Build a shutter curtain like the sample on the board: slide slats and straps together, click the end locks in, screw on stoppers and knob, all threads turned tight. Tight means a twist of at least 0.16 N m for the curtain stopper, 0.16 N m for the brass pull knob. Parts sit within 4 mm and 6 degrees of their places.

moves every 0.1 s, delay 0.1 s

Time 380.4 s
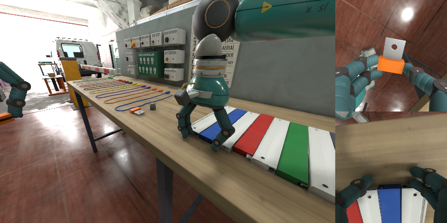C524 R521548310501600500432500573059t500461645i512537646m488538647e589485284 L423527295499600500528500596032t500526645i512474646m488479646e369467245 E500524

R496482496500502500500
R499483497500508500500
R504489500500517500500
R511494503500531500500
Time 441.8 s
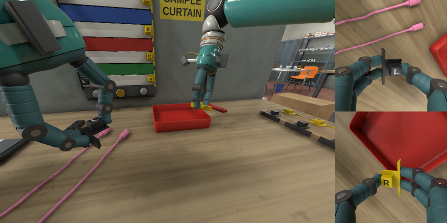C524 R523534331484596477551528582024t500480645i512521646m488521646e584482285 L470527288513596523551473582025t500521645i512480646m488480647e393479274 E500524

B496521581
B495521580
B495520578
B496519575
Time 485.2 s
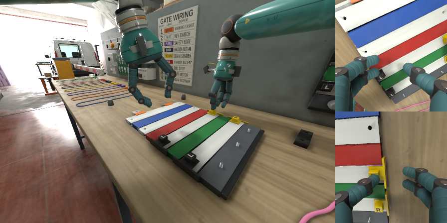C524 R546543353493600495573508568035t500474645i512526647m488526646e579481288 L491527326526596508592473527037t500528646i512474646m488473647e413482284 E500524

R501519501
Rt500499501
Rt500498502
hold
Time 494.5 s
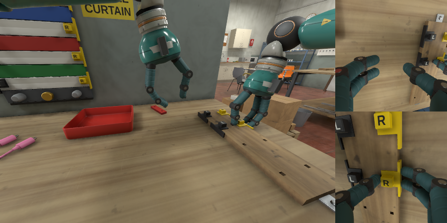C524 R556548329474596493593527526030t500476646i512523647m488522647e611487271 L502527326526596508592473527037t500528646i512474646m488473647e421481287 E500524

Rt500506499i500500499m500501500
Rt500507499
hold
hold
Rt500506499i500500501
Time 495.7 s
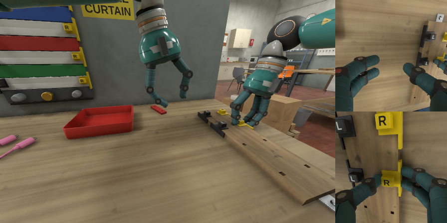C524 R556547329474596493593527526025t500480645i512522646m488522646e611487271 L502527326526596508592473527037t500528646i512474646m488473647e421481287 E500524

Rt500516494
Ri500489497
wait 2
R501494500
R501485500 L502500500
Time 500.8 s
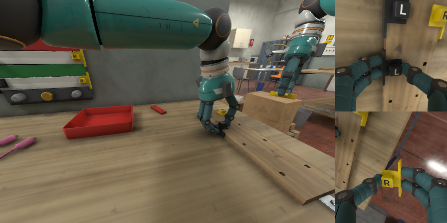C524 R590527341481597482570526566024t500480645i512522646m488522646e604475277 L536548325526596507592473527025t500522645i512480646m488480646e454490287 E500524

Lt500485495
hold
hold
L500490500
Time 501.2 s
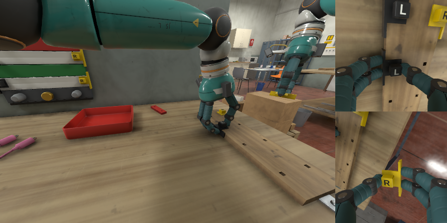C524 R590527341481597482570526566024t500480645i512522646m488522646e604475277 L536548325526596507592473527025t500522645i512480646m488480646e454490287 E500524

R499500500 L500480500
R490501500 L499473500
R480504500 L497473497500500501500
R467506500 L488479491500496501500
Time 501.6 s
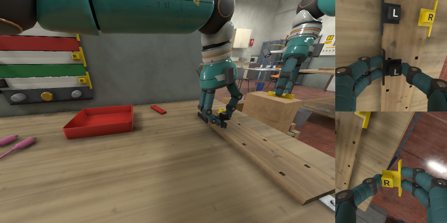C524 R585528341481597482570526566024t500480645i512522646m488522646e604476278 L535538325526596508592473527025t500521645i512480646m488480646e453484288 E500524

R458507499 L478485483500491500500
R452508499 L467490475500488500500
R451508499 L460491469500486500500e454504500
R454508500 L458491467500484500500
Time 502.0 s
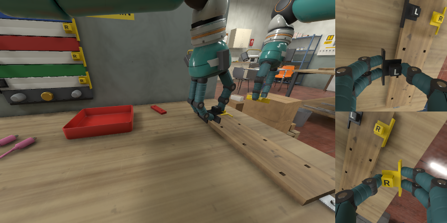C524 R565531341481597482570526566024t500480645i512522646m488522646e599478280 L522532314524596513586473542025t500521645i512480646m488480646e437483289 E500524

R459507500 L458491467499484500500
R469504500 L459491469499485500500
R480503499 L462494471499486501500
R491502499 L472495477500489501500
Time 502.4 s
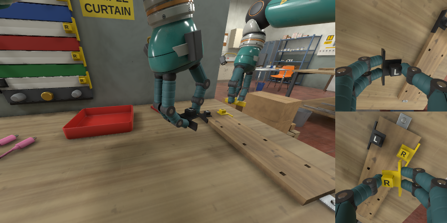C524 R551534340481596482570526566024t500480645i512522646m488522646e593480283 L505528301521596518574472561025t500521645i512480646m488480646e419483286 E500524

R498501500 L483496485500493501500
L492498493499496500500
L497500498499499500500
hold
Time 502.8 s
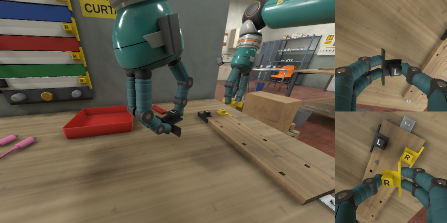C524 R551534340480596482570526566024t500480645i512522646m488522646e592480283 L500527296520596520570472566025t500521645i512480646m488480646e415483285 E500524

hold
hold
B499503504
B497508510
L499500500 B495513518
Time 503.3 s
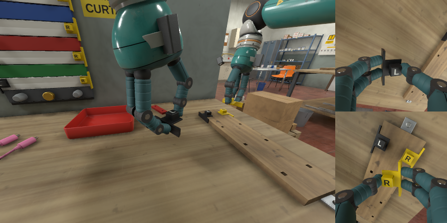C524 R551534340480596482570527566024t500480645i512522646m488522646e592480283 L500527296519596519570473566025t500521645i512480646m488480646e414482285 E500524

B493518524
B491522530
B489526536
Lt500486495i500511496 B487529541
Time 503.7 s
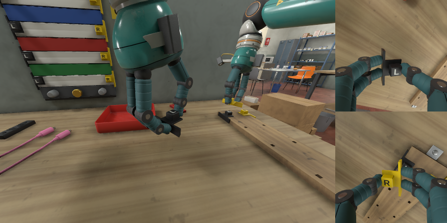C524 R551534340480596482570527566024t500480645i512522646m488522646e592480283 L500527296519596519570473566025t500521645i512480646m488480646e415482285 E500524

B486531544
B486533547
B485535549
B484536550
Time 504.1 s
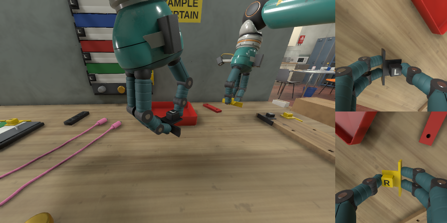C524 R551534340480596482570527566024t500480645i512522646m488522646e592480283 L500527296520596519570472566025t500521645i512480646m488480646e415482285 E500524

B485535549
B486534548
B486532545
B487530542
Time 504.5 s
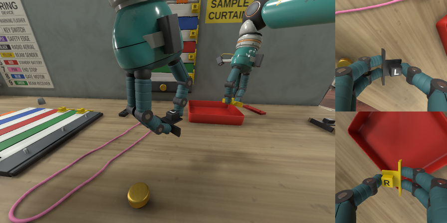C524 R551534340480596482570526566024t500480645i512522646m488522646e592480283 L500527296520596519570472566025t500521645i512480646m488480646e415483285 E500524

B489526537
B490522531
B492518525
B495514519
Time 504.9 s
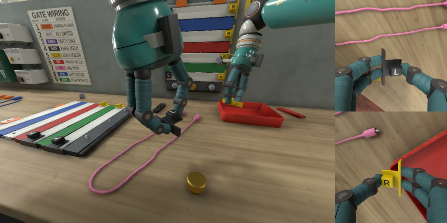C524 R551534340481596482570526566024t500480645i512522646m488522646e593480284 L500527297520596519570472566025t500521645i512480646m488480646e415483285 E500524

B497509513
B499504506
B503504507
B511508517
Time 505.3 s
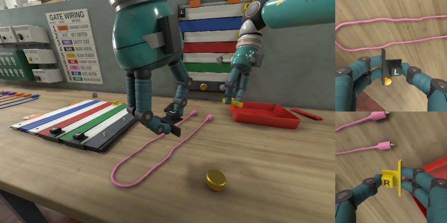C524 R551534340480596482570526566024t500480645i512522646m488522646e592480284 L500527297520596520570472566025t500521645i512480646m488480646e415483285 E500524

B519516531
B526523544
B532529554
B536533562
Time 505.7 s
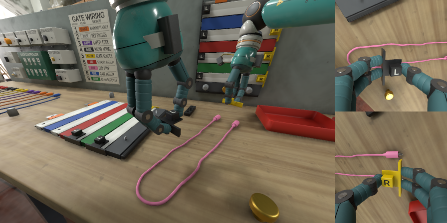C524 R551534340480596482570527566024t500480645i512522646m488522646e592480284 L500527297519596520570472566025t500521645i512480646m488480646e415483285 E500524

B538535566
B539536568
R499500500 B538536567
B536533563
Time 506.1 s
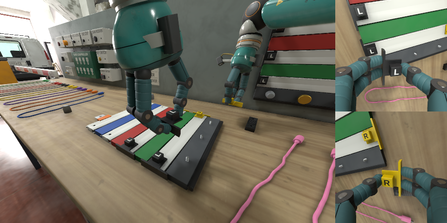C524 R551534340480596482570527566024t500480645i512522646m488522646e592480283 L500527296520596519570472566025t500521645i512480646m488480646e415482284 E500524

B532529556
B527524546
B521518535
B513511522
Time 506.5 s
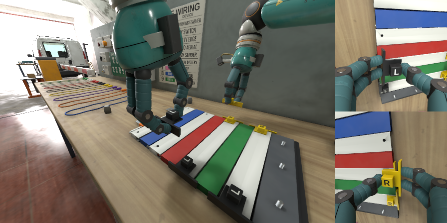C524 R551534340481596482570526566024t500480645i512522646m488522646e594480281 L500527296520596519570472566025t500521645i512480646m488480646e417482284 E500524

B505504509
hold
Rt500514495i500489497m500487495
hold
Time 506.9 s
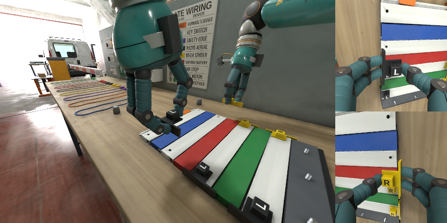C524 R551534340480596482570526566024t500480645i512522646m488522646e592480284 L500527297520596519570472566025t500521645i512480646m488480646e415483285 E500524

hold
hold
hold
hold
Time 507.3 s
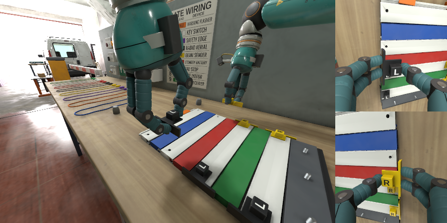C524 R551534340480596482570526566024t500480646i512522647m488522646e592480283 L500527297520596519570472566025t500521645i512480646m488480646e415483285 E500524

R497508501
R494516503500499500500
R494517504
R495513503501499500500
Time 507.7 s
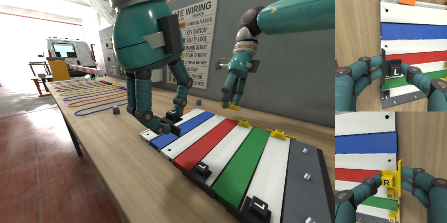C524 R549540342481596482569526567024t500480646i512522647m488522646e590483284 L500527297520596519570472566025t500521645i512480646m488480646e415483285 E500524

R497508501
hold
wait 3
R501499500
R501499499
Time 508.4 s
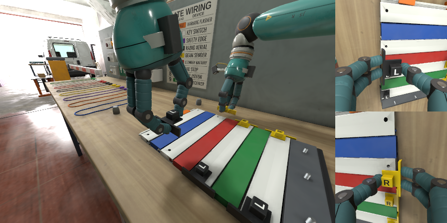C524 R548541342481597483569526568024t500480646i512522647m488522646e590484284 L500527297520596519570472566025t500521645i512480646m488480646e415483285 E500524

hold
hold
hold
R495505503498499500500
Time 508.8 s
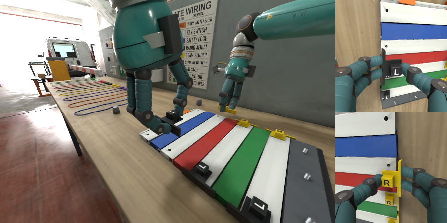C524 R548541342481597483569526568024t500480646i512522647m488522646e590484284 L500527297520596519570472566025t500521645i512480646m488480646e415483285 E500524

R490509506497499500500
R490509504
R495507500
R498506498
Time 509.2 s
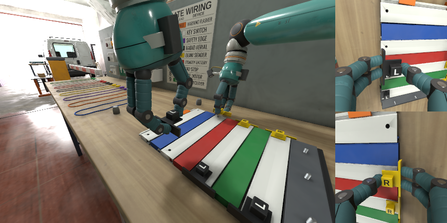C524 R545544343481596480568528567024t500480646i512522647m488522646e584485286 L500527296520596519570472566025t500521645i512480646m488480646e415483285 E500524

R498504497
R498504498
R499506500
hold
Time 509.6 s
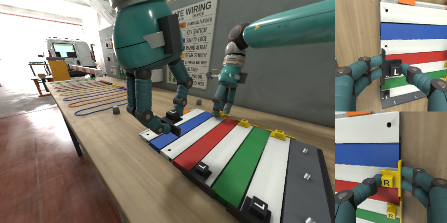C524 R544547342481596480568528567024t500480646i512522647m488522646e584486286 L500527297520596519570472566025t500521645i512480646m488480646e415483285 E500524

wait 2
Rt500511496i500492498m500491497
Rt500504499i500497499m500497499
Rt500499500i500501500m500501500
Rt500498500i500502500m500502500
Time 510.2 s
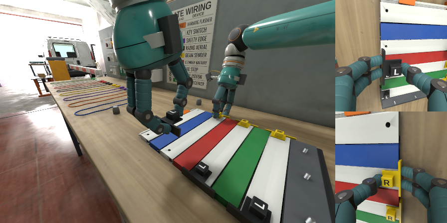C524 R544547342481596480568528567026t500479646i512523647m488523646e584486286 L500527297520596519570472566025t500521645i512480646m488480646e415483285 E500524

Rt500497500i500503500m500503500
Rt500496500i500504500m500503500
Rt500496500i500503500
Rt500496500i500501500m500500501
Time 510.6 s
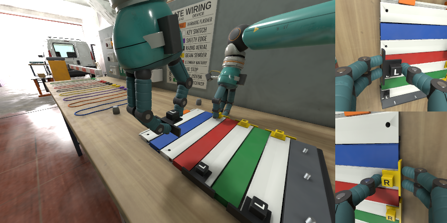C524 R544547342481596480568528567034t500475646i512527647m488526646e584486286 L500527297520596519570472566025t500521645i512480646m488480646e415483285 E500524

R500499500501500499500i500499500 Lt500487496i500511496m500512496
R500494499505500495500
R500489499509500491500m500500499
R501488501510501491500m500501500
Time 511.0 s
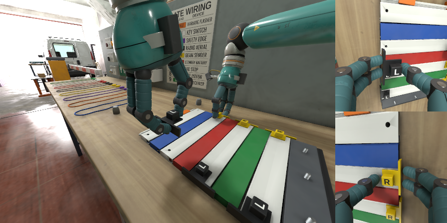C524 R544545342486598485570521569036t500473646i512526647m488525647e587484285 L500527296520596519570472566025t500522645i512480646m488480646e415482285 E500524

R503489503508501492500m500501500
R508492508504500495500
R512496512
R510502509
